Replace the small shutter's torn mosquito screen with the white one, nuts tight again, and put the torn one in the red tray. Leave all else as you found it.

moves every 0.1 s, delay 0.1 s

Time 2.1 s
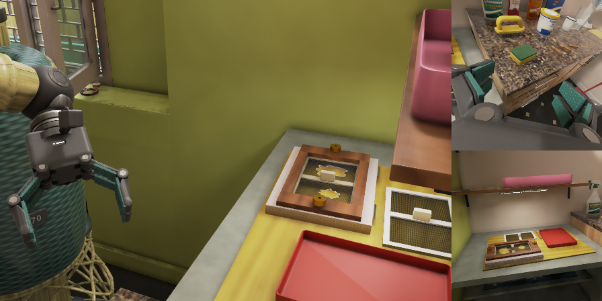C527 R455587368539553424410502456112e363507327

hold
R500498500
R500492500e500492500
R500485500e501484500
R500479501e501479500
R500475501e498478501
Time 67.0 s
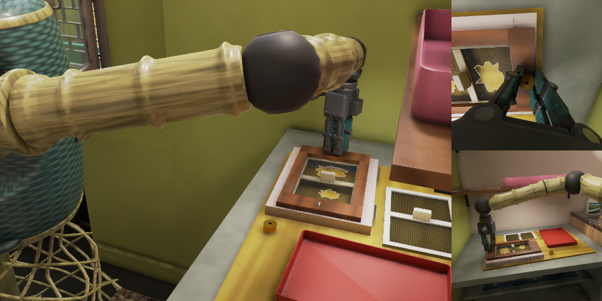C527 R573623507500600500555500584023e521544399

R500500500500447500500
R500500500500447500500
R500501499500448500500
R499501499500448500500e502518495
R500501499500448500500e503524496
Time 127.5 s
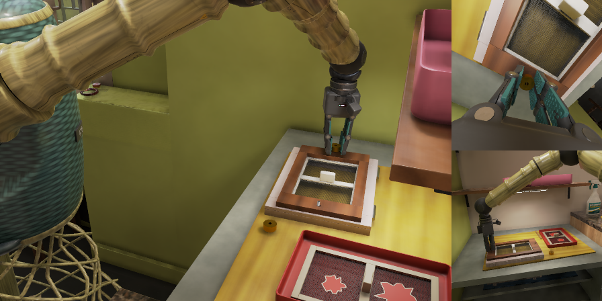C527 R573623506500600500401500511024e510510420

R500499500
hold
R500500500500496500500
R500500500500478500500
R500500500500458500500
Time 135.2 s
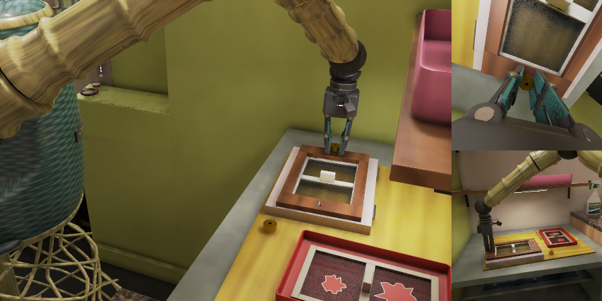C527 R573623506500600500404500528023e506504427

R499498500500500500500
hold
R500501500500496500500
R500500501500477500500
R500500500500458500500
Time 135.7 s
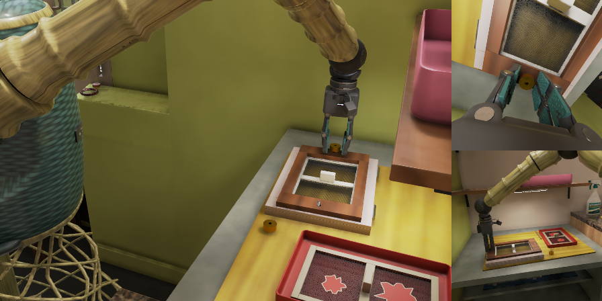C527 R573623506500600500402500522036e506504427

R500500499500449500500
R500500500500446500500
R500500500500446500500
R500500499500447500500
R500500498500447500500
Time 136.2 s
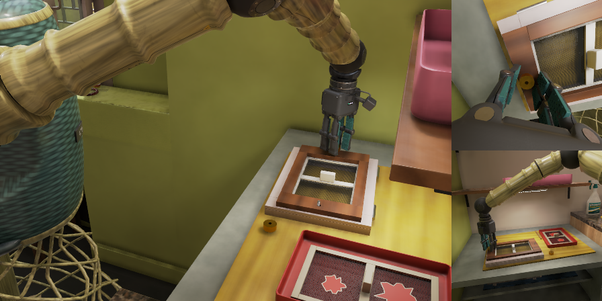C527 R573623506500600500433500425036e512515415

R500500499500446500500
R500500500500446500500e506515487
R500500500500446500500
R500500500500446500500
R500501501500446500500
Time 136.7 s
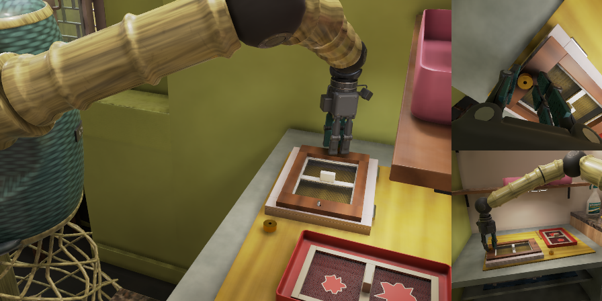C527 R573622506500600500518500402036e515522409

R500500500500446500500
R500500500500446500500
R500500500500447500500
R500500500500446500500
R500500500500446500500
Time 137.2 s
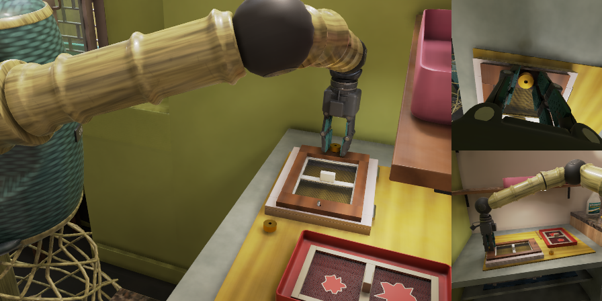C527 R573623506500600500593500462036e518531404

R499500500500447500500
R500500500500448500500
R500500500500448500500
R500501500500448500500
R500500500500449500500
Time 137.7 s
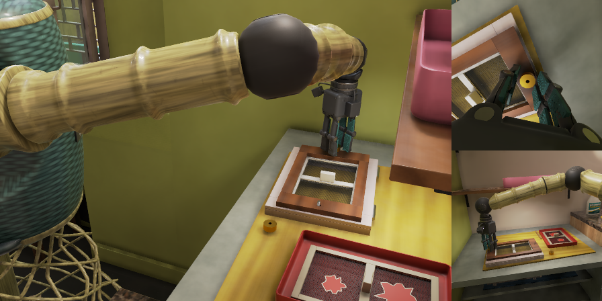C527 R573623506500600500576500564036e520540400

R500500500500449500500
R499499500500449500500
R500500500500449500500
R500500500500449500500
R499501500499462500500
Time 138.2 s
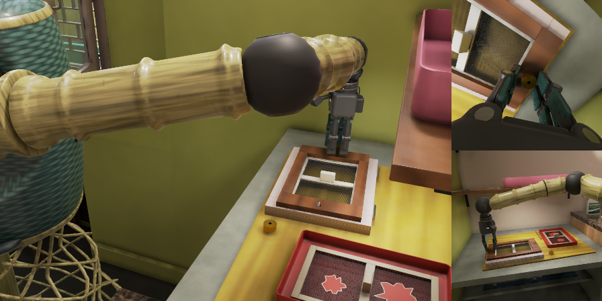C527 R573622506500600500501500600036e521544399

R500499501500483500500
R500499501500496500500
R500500500500500500477
hold
hold
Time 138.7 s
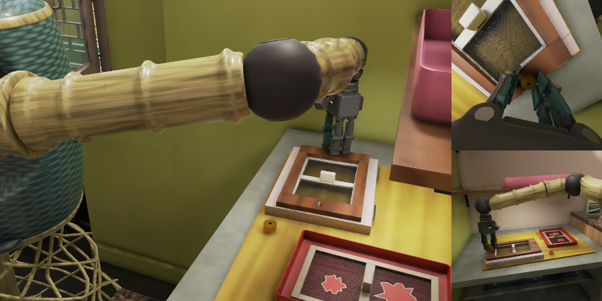C527 R573623506499600500476500597024e521546399

hold
hold
R500499500500514499500
R500499500500534499500
R500499500500548500500
R500499500500552500500
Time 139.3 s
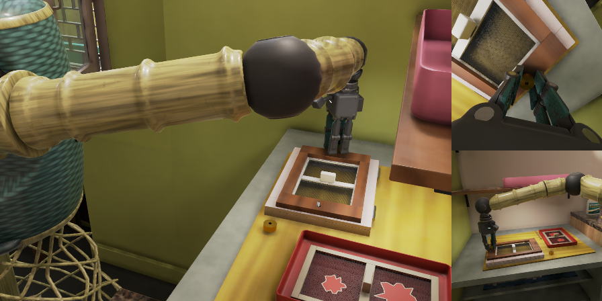C527 R573623506500600500499500600024e521545399

R500499500500552500500
R500499500500552500500
R500499500500552500500
R500499500500552500500
R500499500500552500500
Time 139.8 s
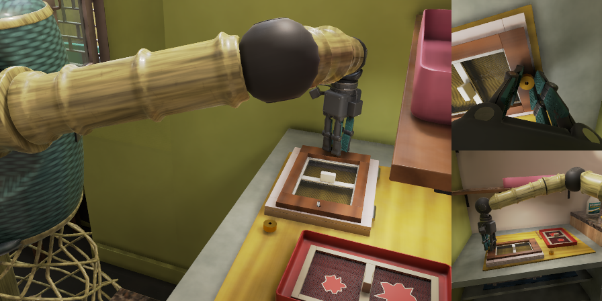C527 R573623506500600500582500557024e520539401

R500499500500553500500
R500499500500552500500
R499499501500552500500
R499499501500552500500
R499499501500553500500
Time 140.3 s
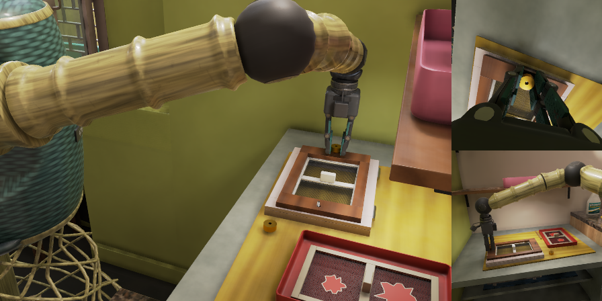C527 R573623506500600500593500464024e518533403

R499499501500552500500
R499499501500553500500e494481510
R499499502500554500500
R499499502500555500500
R500499501500555500500
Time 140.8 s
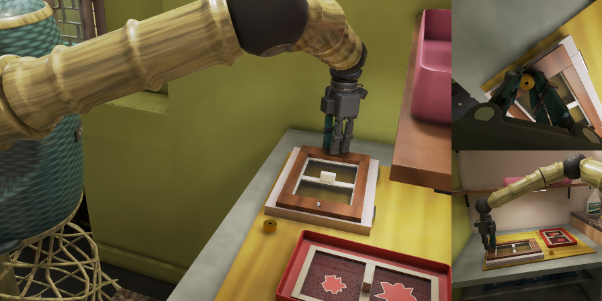C527 R573623506500600500521500402024e516524408

R500499501500554500500
R500499501500555500500
R500499501500555500500
R500498501500554500500
R500498501500554500500e489478521
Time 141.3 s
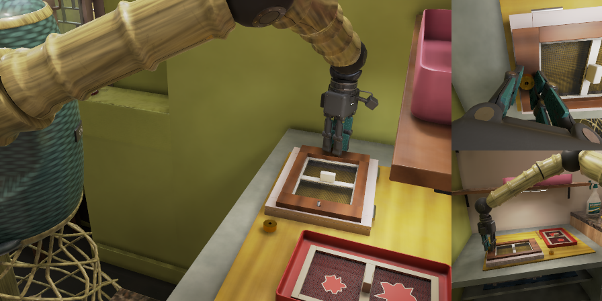C527 R573623506500600500427500432024e512515415

R500498501500555500500
R499498501499555500500
R499498501499552500500
R500498500500535500500
hold
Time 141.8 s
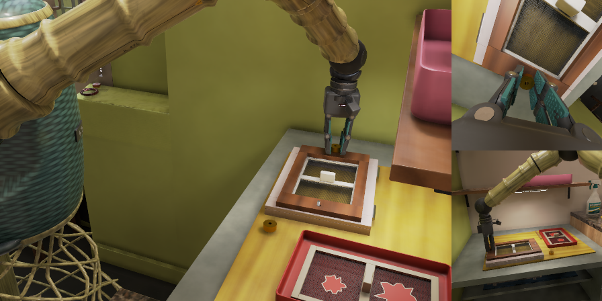C527 R573623506500600500403500525024e507505426

R500498500500502500500
hold
R500498500500500500512
hold
hold
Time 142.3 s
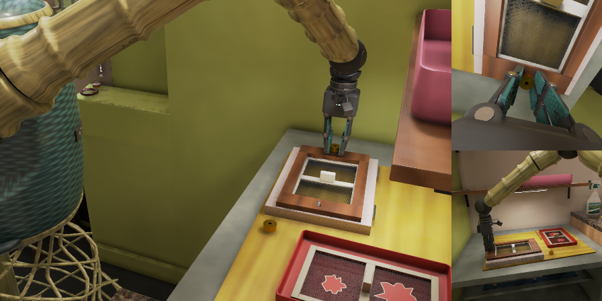C527 R573623506500600500407500536029e506504427

hold
R500501500499497500500
R500500500499479500500
R499500500500458500500
R500501499500448500500
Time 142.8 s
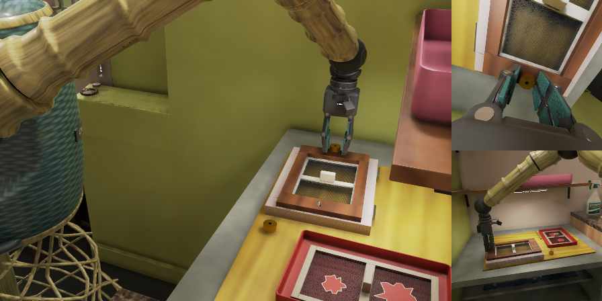C527 R573623506500600499403500524036e506505426

R500501499500446500500
R500500500500445500500
R500500501500445500500
R500500500500445500500
R500500500500445500500
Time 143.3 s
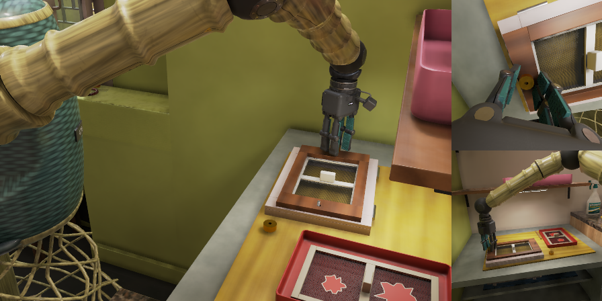C527 R573623506500600500435500424036e513517413

R500500500500445500500
R500501500500445500500
R500500499500445500500
R500500500500445500500
R500500500500446500500
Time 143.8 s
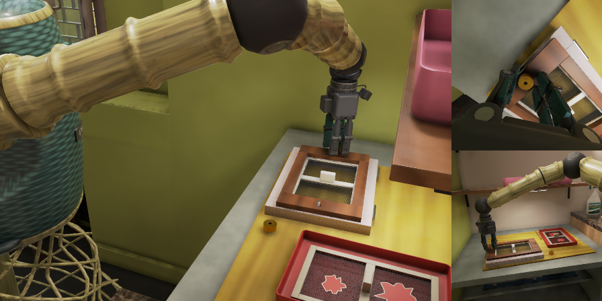C527 R573623506500600500522500402036e516525407

R500501500500447500500
R500500500500448500500
R500500500500448500500
R500500500500448500500
R499501500500448500500
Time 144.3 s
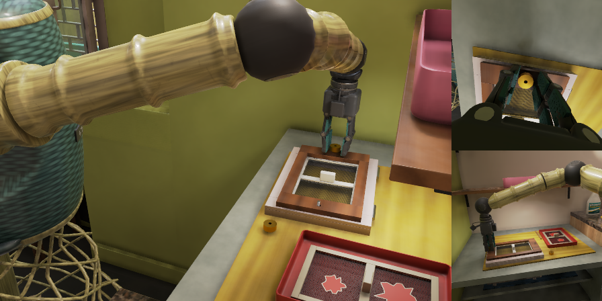C527 R573623506500600500597500474036e519535402

R500500500500447500500
R500500501500448500500
R500500500499448500500
R500500500500448500500
R500500500500448500500
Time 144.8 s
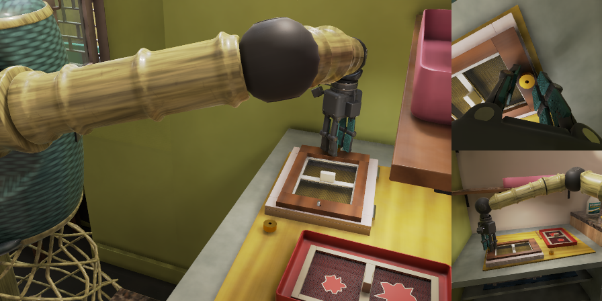C527 R573623506500600500581500558036e520540401

R500500500500447500500
R500500500500447500500
R499500500500448500500
R499500500500448500500
R500500501500447500500
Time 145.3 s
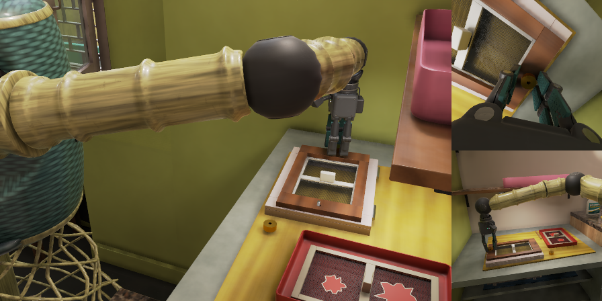C527 R573623506500600500487500599036e521547398

R500501500500453500500e503522496
R500501500500472500500
hold
Re500502499
R499499501500500499477
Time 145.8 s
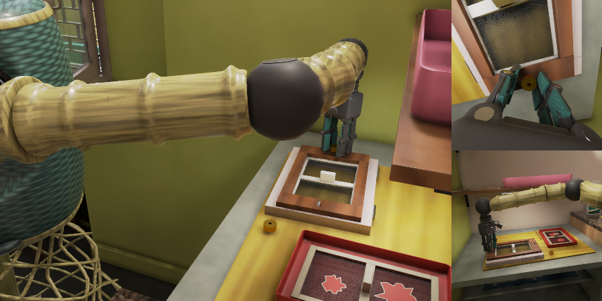C527 R573623506499600500437499578036e522552398

hold
hold
hold
R500499500499505500500
R500499500500524500500e499489503
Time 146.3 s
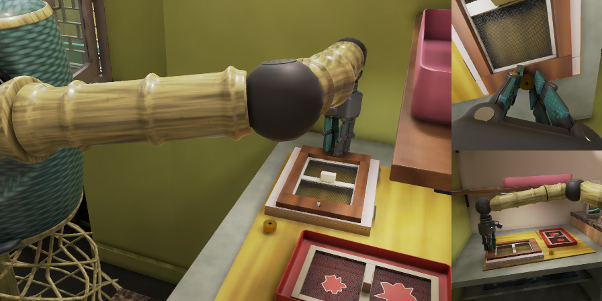C527 R573623506500600500438500578023e522553398

R500499500500543500500
R499499500500551500500
R499499500500552500500
R499499500500552500500
R499499500500553500500
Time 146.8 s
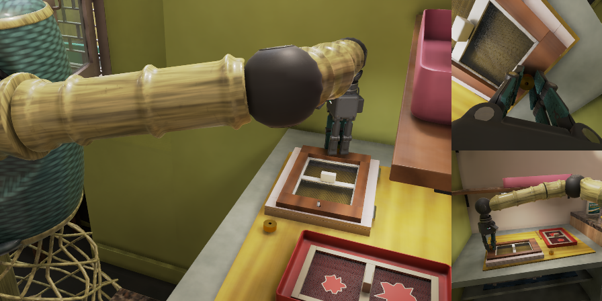C527 R573623506500600500505500600023e521548398

R499499500500553500500
R499499500500552500500
R499499500500552500500
R499499500500553500500
R499499500500553500500
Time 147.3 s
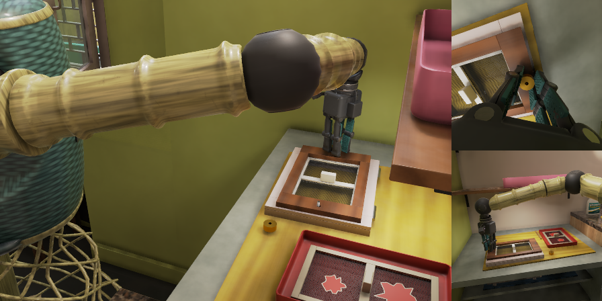C527 R573623506500600500585500552023e521543400

R499499500500552500500
R499499501500552500500
R499499501500553500500
R499499501500553500500
R499499501500552500500
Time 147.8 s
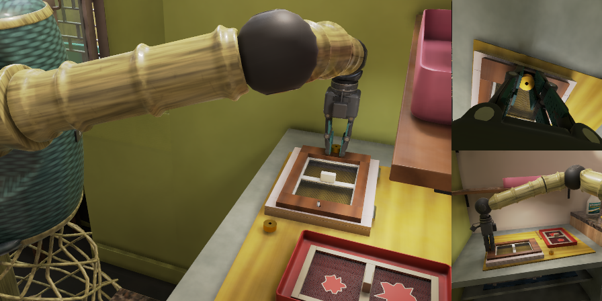C527 R573623506500600500591500458023e519537402

R499499501500552500500
R499498502500553500500
R500498502500553499500
R500498501500552499500
R500498501500552500500
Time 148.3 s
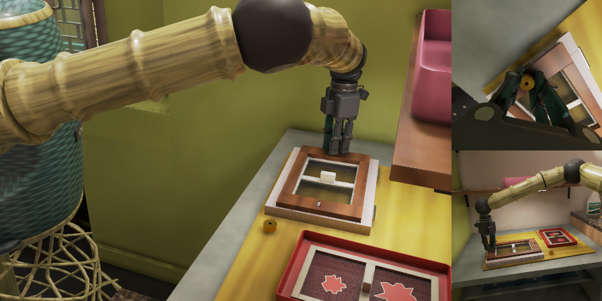C527 R573623506500600500506500400023e517528406

R500498501500554500500
R500498501500555500500
R500498500500555500500
R500498500500555500500
R500498500500555500500
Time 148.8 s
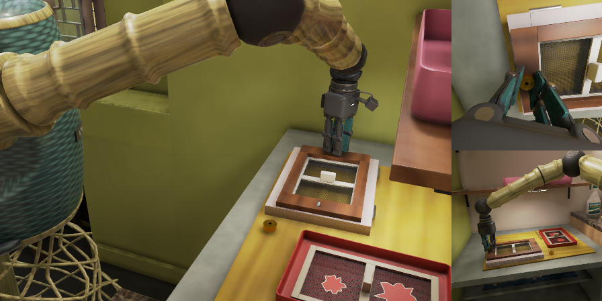C527 R573624506500600500418500442023e514519412

R499498501500555500500
R499498501500555500500e487473524
R500498501500550500500
R500498500499530500500
R500498500499510500500
